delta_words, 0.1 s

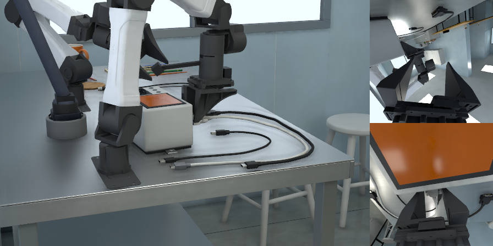R 12 388 1412, -5 100 -1, -42 -1 91, 39. L -82 322 1655, 83 24 -50, 55 -45 70, 75. Camera 451, 0 28 96, 100 1 0

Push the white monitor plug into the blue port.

R left 1 ccw 1 close 10 L right 0
